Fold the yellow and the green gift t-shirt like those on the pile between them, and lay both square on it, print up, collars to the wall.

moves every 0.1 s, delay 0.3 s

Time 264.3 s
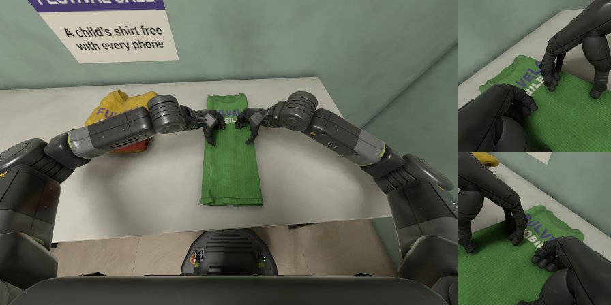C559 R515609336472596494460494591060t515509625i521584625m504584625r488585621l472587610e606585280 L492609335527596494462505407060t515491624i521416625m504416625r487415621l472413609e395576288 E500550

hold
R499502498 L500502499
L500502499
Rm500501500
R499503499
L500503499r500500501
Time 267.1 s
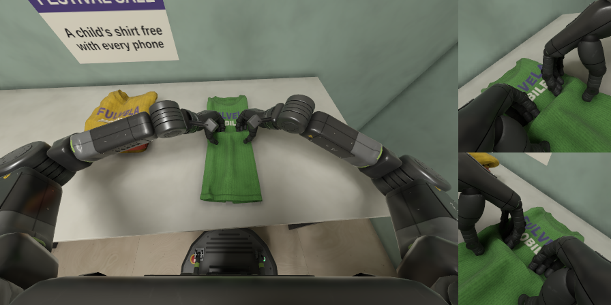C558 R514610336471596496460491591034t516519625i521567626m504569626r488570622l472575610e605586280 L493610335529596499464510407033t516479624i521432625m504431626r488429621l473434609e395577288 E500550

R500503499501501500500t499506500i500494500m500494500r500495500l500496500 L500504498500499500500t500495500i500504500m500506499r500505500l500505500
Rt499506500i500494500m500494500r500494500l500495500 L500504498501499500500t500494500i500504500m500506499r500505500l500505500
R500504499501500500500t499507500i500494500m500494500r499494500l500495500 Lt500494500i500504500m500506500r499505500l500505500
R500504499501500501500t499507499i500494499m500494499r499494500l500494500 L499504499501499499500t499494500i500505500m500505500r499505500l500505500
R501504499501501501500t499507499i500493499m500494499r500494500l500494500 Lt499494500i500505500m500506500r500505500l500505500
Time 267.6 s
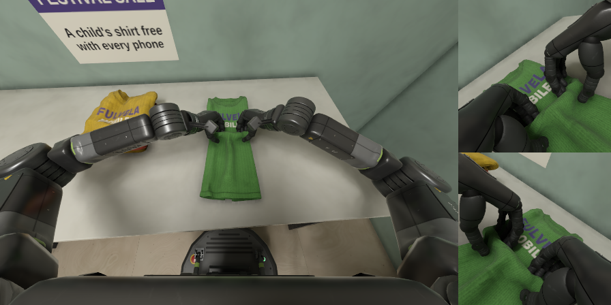C558 R513610336471596498461490591018t516527625i521558626m504561626r488563622l472569610e606586279 L493610335530595502464513408019t516472625i521438625m504438625r488436621l472442609e395578287 E500550

R501504499501501500500t499507499i500494499m500494499r500494500l500494500 Lt499494500i500505500m500506500r500505500l500505500
Ri500494500r500494500l500494500 L499504499t499493500i500506500m500506500r500505500l500505500
Rt499506500i500494499m500495500r500494499l501494500 Lt499493499i500506499m500501499r500505500
Rt499502500m500495500r500499499l501493500 Lt500491499i500507499r500505500
Rt499502499i500495498m500494499l500494499 Lt500496499i500508499r500506500
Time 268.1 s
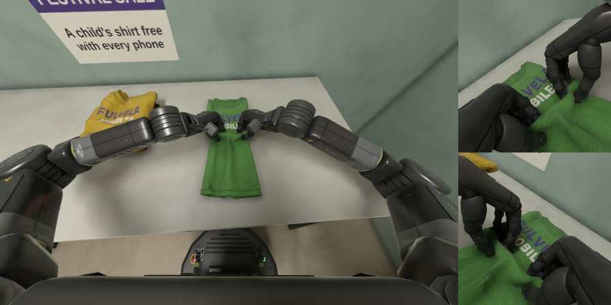C558 R513610336470595501461487591006t516532625i521553626m504555625r487557622l472560610e606587279 L493610335531595503465515408009t515467625i521443626m504443626r487442622l472449609e394579287 E500550

Rm500496499l500494499 Li500507499r500501500
Rt500516495i499492497m500496497r500499500l500495500 Lt501484495i499509497m500504499r500503499l500499500
R501504498t502529490i498486494m500494496r500498499 L498504499t502471488i498514493m500508497r501505498
Rt503539483i497480491m500490495r500497499 Lt504460481i498520490m500510496r501505498
hold
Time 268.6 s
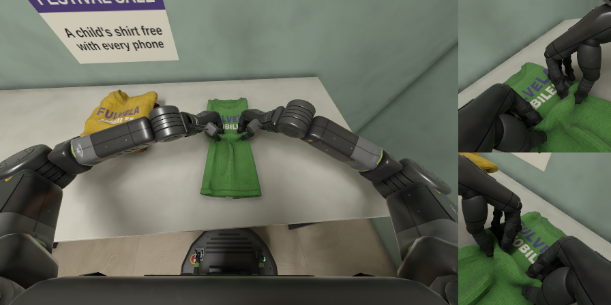C558 R513610336469595501461487591004t516533625i522550626m504552626r488555621l472550609e606587279 L493610335531595503465515408005t515465625i521446627m504444625r487445622l472451609e394579287 E500550

Lr500504498
Rt503538482i497479490m502489495r501498499
Lr500503499
hold
hold
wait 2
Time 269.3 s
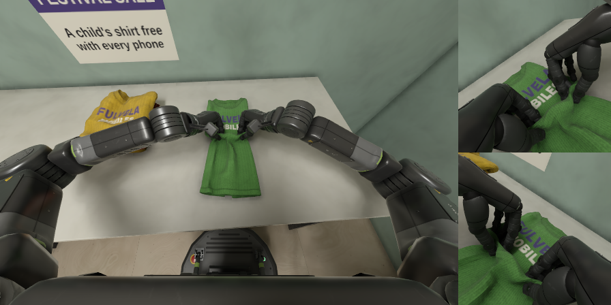C558 R513610336469595501461487591002t516534625i521551626m504552626r488552620l472549610e606587279 L493610335531595503465514408003t515462625i521444627m504444625r488447621l472450609e394579287 E500550

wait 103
R501502499t503536483i498479490m500490495r499500500l500501500 L499502499t504465483i498521491l500499500
R501500499t502523491i499493497m500499498r499507501l497508501 L499500499t502479490i499510495m500501498r500495500l499492501
R501498500t500497498i500513501m500511499r499516502l498520501 L498498499t500504498i499488500m500488500r500488501l498479502
R501497500t499481500i500523500m501523500r500520502l500526500 L498496499t499521500i499483499m500484500r500477501l499477501
R501496500t499477500i500523499m500519499 L499496500t500525500i499479499m501485500r500480500l502479499
R501496499t499482500i500517498m500515500r500510500l501510499 L500496499m500487500r500485499
R501497499500501499500t500494500i500507499m500506500r500507499l501506499 L500497499500499501500t500507500i500494500m500493500r500495500
R502498499499502499500 L499498500499499502500r500499500l500498499
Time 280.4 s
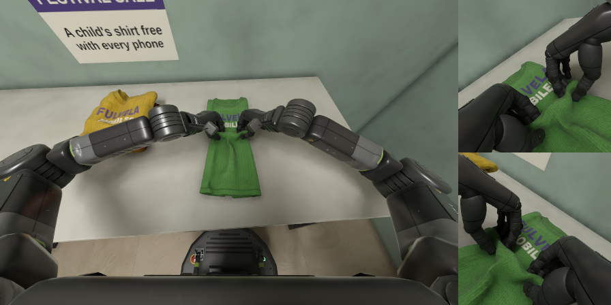C559 R513609336470595500462488591027t515526624i521567626m504569625r487570622l471572610e606587279 L492609335531595502465514407026t515473624i521432626m504431625r488430622l471429611e394578286 E500550

R502498499498502498500t500501500r500502500 L498499501498499502500
R502498499499502498500 L498499501497498502500t500499500
R501499499499503498500 L498499500498497502500
R501499499499504498500 L499499499499496502500
R501499499499504498500 L499499499500495502500
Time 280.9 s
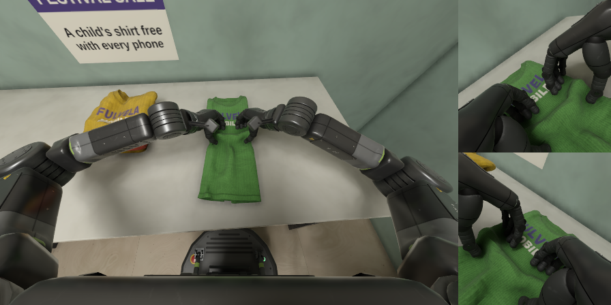C559 R514608336472596499464490593047t515516624i521578625m504578625r487578621l472580609e606586280 L492608335528596501466511406047t515485624i521422626m504422625r488422621l472420609e395577288 E500550

R501499499500504498500 L499499499499495502500
R501499499500505497500 L499499499499496502500
R501499499499505497500 L499499499499496503500
R500499499499504498500 L499499499499495503500
R500499499499504498500 L499499499499495502500
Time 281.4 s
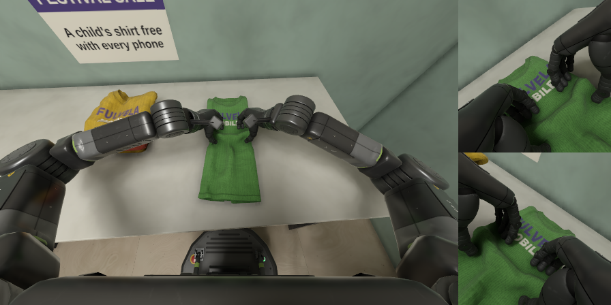C559 R515608336476597500471492595047t515516624i521578625m504578625r487578622l472580609e604586281 L491608335525597501474508404047t515484624i521422626m504422625r488422621l472420609e397577289 E500550

hold
hold
hold
R500501499 L501500499501500500500
R499502499501500500500 L502502499
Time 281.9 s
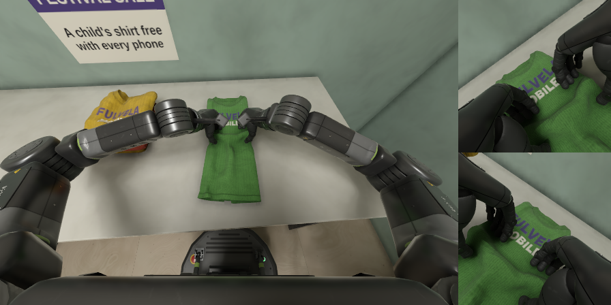C559 R515608335479598500476495597047t515516624i521578625m504578625r487578622l472580609e602585283 L491608335522598501479506402047t515484624i521422626m504422625r488422621l472420609e399577291 E500550

R499504499 L502504499501500500500
R498504499501501500500 L502505499501500500500
R498504500 L501504499501500500500
R498504499 L501504499501500500500
R499505499 L501504499
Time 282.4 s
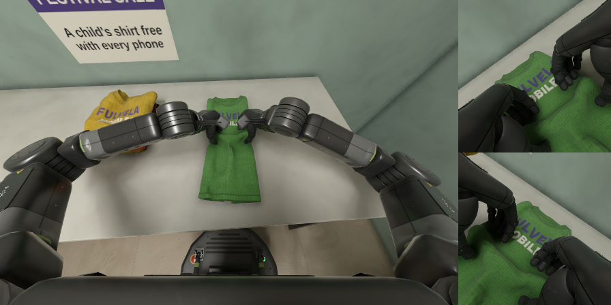C559 R515610336479598501477493597047t515516624i521578625m504578625r487578622l472580609e602586282 L491610335522598503479507402047t515484624i521422626m504422625r488422621l472420609e399578290 E500550

R499505499
hold
L500504500
hold
Rt501501501
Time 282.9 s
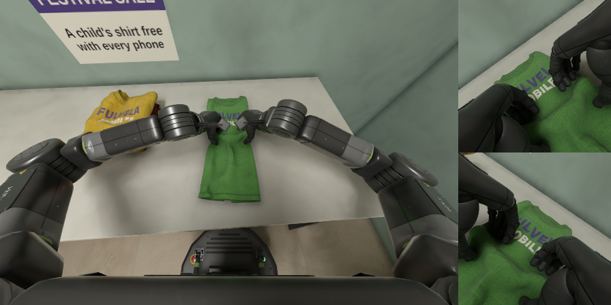C558 R514610336479598501477493597047t515516624i521578625m504578625r487578622l472580609e602587283 L492610336522598504479508402047t515484624i521422626m504422625r488422621l472420609e400579291 E500550

Rr500501500
Lm500499501
R499504499
hold
hold
Lr499500501
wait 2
Rt502500500 Lt501499501
Rt501505500i500495500m500495500r500495500l500495500 Lt501495500i500506500m500505500r501506500l500506500
Lt500495500
R500504499500499500500t500505500m500495500r500495500l500495500 Lt500495500i500506500m500505500r500506499l500506500
R500504499t499505500i500496500m500495500r500495500l500495500 Lt500496500i500506500m500505500r500507499l500506500
Rt499505500i500496500m500495500r500495500l500495500 Lt500496500i500506500m500505500l500506500
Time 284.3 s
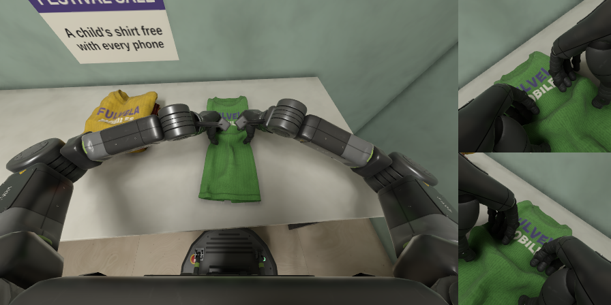C558 R514610336479598501476494597040t516518625i521574625m504574625r487575622l472576609e601587283 L492610336522598504479508403040t515482624i521427626m504426625r488427622l472425609e400579291 E500550

Rt499505500i500496500m500495500r500495500l500495500 Lt499496500i500507500m500505500r500505500l500505500
R500505499t499505499i500496500m500495500r500495500l500495500 L500505499501499500500t499495500i500507500m500505500r500505500l500505500
R500505499501501501500t499506499i500496500m500495500r500495500l500495500 Lt499495500i500507499m500505500r500505500l500505500
Rt499505500i500496500m500495500r500495500l500495500 Lt499495500i500507500r500505500l500505500
R500504499501500500500i500496500m500495500r500495500l500495500 L499504499501500500500t499495500i500506500m500504501r500505500l500505500
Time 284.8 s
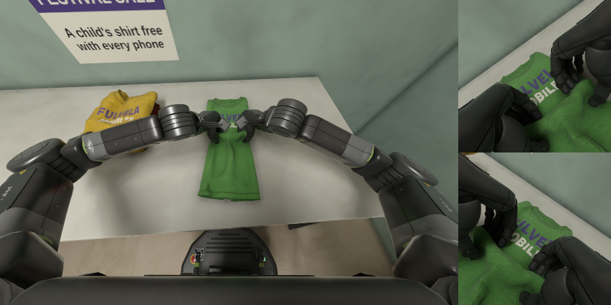C558 R514610336479598501476493597028t516524624i521568625m504567625r488567622l472568609e602587283 L492610336522597505480509402027t516477625i521437626m504434625r487435621l472433609e400579291 E500550

R500505499501500500500t499503500i500496500m500495500r500495500l500495500 Lt499494500i500505500m500504501r500505500l500505500
R500505499501500500500t499505500i500496500m500495500r500495500l501495500 L499505499501500500500t499494499i500507499m500504500r500505500l500505500
R500505499501501500500t499505500i500496500m500495500r500495500l501495500 L499505499501499500500t499494500i500507500m500505500r500505500l500505500
R501505499502501500500t499504500i500496500m500495500r500495500l500495500 L499505499502499500500t499494500i500506500m500505500r500505500l500505500
Rt499505500i500496500m500495500r500495500l500495500 Li500507499m500505500r500506500l500505500
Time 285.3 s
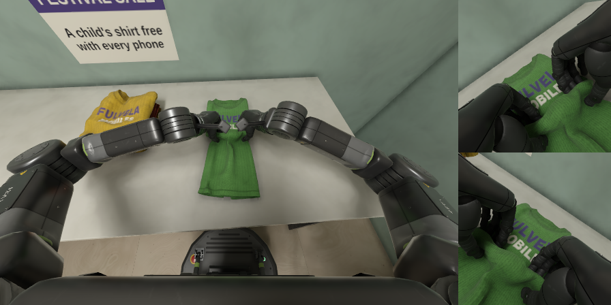C558 R514610336478597504476491597016t516530624i521562625m504559625r488560622l472560609e602587282 L492610336523597507480512403013t516470624i521446626m504440625r487442622l472441609e399579290 E500550

R501505498502500501500t499505500i500496500m500495500r500495500l500495500 L499506499501500500500t499497499m500505500r500506500l500505500
Rt499505500i500495500m500495500r500494500l500495500 L499506499501500500500i499504499m500505500r500506499l500505500
R500506499501501500500t499506500i500495500m500495500r500494500l500495500 L499506498501499500500i499503499m500506500r500507499l501504500
Rt499502500i500494500m500494500r500494499l500496500 Lm500506499
R501506499t499502499i500493499m500493499r500494499 L499505498t500489498i499506498m500502499
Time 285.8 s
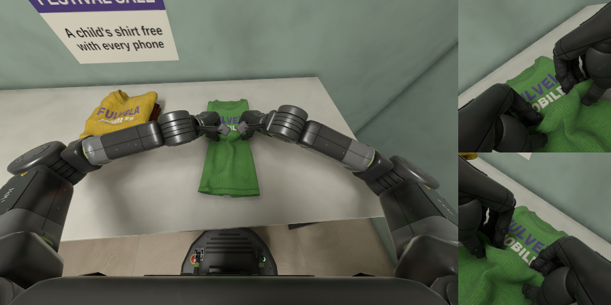C558 R514610336476597508477486596007t516533625i521557626m504554626r487553622l472552609e603588281 L492610336523597511481515403008t516470625i522449626m504445626r487449622l472449609e399580290 E500550

R501506499i500492499m500499499 L499506499499500500500t501476493i499513495m500505497
Rt499511497i500494498m500497498 Lt503465485i498519491m501508495
Rt501525492i499489495m500494496 L499505499t504462483i497521490m501510495
R501505498t503536485i498484492m501490495 Lr502505497
Rt503540482i498482491m501489495
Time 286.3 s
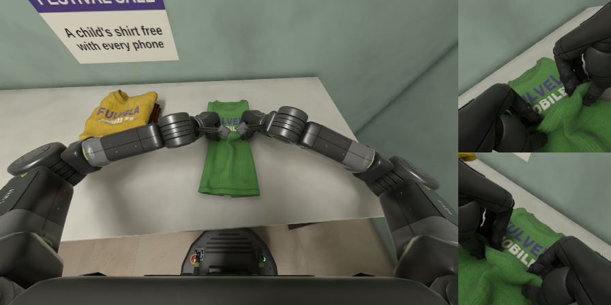C558 R514610336477597509478486596004t516532625i521551626m504552626r487548622l472549609e603588281 L492610336524597511481516403004t516468625i522449626m504448625r487452622l473451609e399581289 E500550

Rm501488494
Li497523489r500503499
Ri498479490
hold
L499504499t503463483r501503498
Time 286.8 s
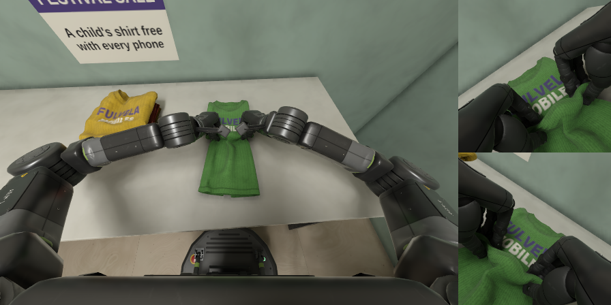C558 R514610336477597509478486596002t515535625i520554626m501551626r487548622l472549609e603588281 L492610336524597511481516403004t516467625i522449626m505448625r488453621l473451609e399581289 E500550

R502503500499500500500 L499502499m500509496r501504498
R502501500498500500500 L499500499498500500500r501503499
R502498500m504488494 L499498499497500500500
R501496499499500500500 L499496500m501510495
R501495499499500500500 L499495499498500501500r501503498
R501493499 L499493499498501501500
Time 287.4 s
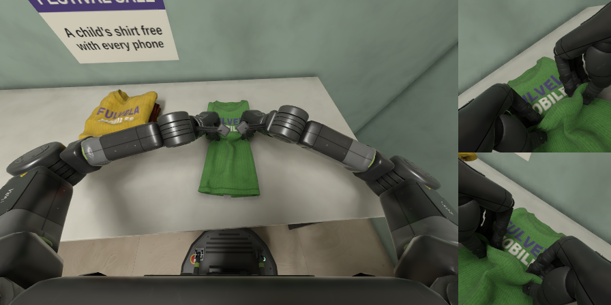C559 R514609336477597507477488597002t517535625i522553626m505552626r487548622l472549609e603588281 L492609335524597509481513403003t517467625i522449626m504449625r488454621l473451609e399580289 E500550

R501490499 L500490499499501500500
R500487499 L500487499
R500485499 L500485499r500501499
R500485499 L499485499
R500485499 L499485499501500500500
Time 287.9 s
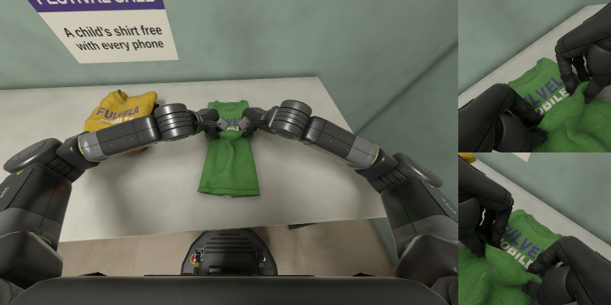C559 R515605336477597506477488597002t517535625i522553626m507552627r487547622l472549609e603586282 L491605335523597507480511403003t517467625i522449626m505449625r488455620l473451609e399578290 E500550

R500485499501499500500 L500485499
R500485500 L500485500
R501485500 L500485500
R500485499 L500485499
R500486499 L500486499501500500500
